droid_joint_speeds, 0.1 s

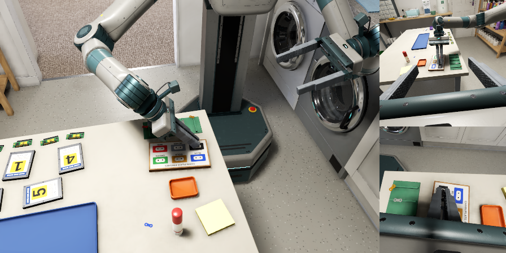R joints 51 50 -48 89 -82 80 -61, 629 -263 38, 2 62 -79, 100 -3 0, 8. L joints 39 22 -19 112 -90 78 -28, 579 8 232, 7 -95 -31, -100 -9 4, 128. Torso joints 659. Camera 1232 -356 736, -69 9 -72, 12 99 1

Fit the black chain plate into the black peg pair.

[0.03, -0.02, -0.02, -0.03, -0.01, 0.04, 0.01, 0.96, 0.00, 0.00, 0.00, -0.01, 0.00, 0.00, -0.01, 0.00, 0.000]
